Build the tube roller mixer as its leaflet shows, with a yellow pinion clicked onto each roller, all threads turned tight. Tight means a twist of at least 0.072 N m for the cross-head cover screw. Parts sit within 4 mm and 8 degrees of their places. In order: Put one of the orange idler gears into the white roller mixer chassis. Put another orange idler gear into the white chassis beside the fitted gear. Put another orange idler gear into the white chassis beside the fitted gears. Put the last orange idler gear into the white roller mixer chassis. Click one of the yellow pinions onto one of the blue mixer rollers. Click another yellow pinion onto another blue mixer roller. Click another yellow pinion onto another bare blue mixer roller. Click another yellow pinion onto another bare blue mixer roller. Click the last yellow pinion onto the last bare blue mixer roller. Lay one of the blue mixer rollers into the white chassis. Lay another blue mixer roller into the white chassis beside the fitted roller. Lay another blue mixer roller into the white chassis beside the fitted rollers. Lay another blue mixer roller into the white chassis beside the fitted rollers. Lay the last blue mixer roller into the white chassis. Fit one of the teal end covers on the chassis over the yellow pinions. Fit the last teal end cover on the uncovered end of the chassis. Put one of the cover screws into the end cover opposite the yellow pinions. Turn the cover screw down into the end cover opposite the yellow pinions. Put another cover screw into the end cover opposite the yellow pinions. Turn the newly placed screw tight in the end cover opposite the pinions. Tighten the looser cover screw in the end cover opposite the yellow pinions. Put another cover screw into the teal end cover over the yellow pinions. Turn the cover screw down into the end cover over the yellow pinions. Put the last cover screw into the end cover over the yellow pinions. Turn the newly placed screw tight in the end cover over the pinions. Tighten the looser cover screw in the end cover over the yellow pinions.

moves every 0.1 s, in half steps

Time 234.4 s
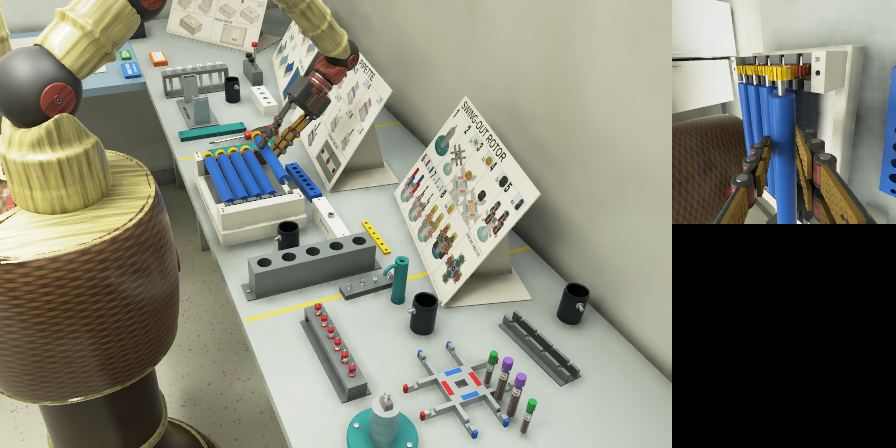C535 R464687593439569461564572527027e454570558

R501494492
hold
R499496496
hold
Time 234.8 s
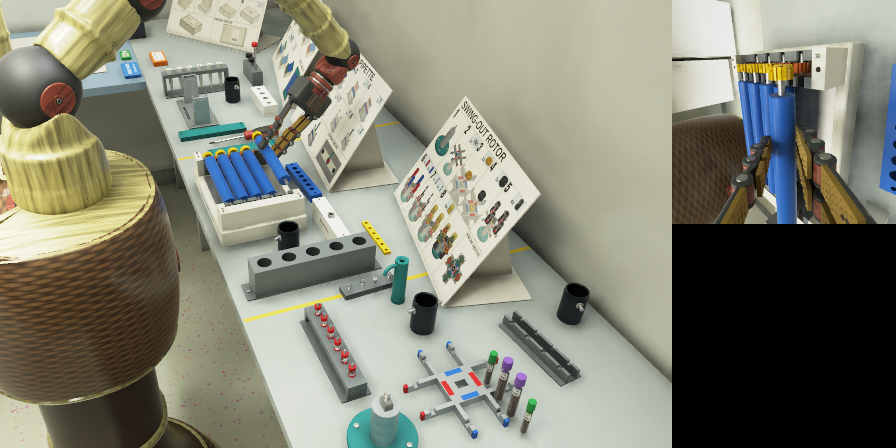C535 R464686592439569461564572527027e454569557

hold
R499508498
R499522498
R498532497
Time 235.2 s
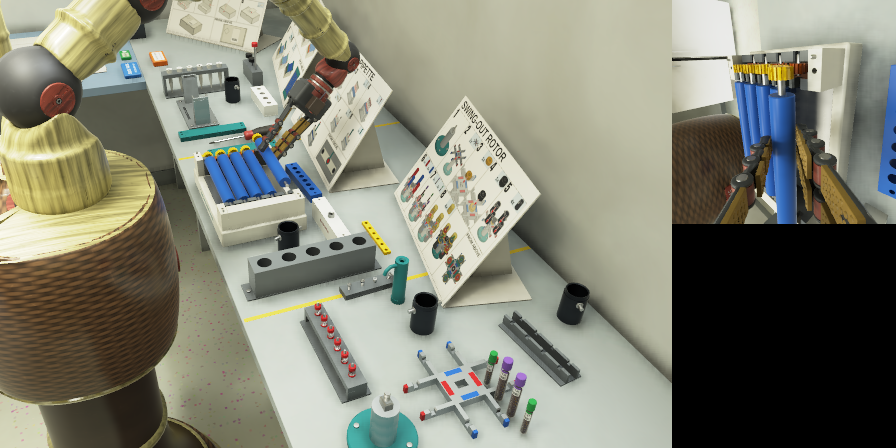C535 R464689592439569461564572527027e454572558

R499528498
R498522497
R498514497500500500510
R498506497500500500507
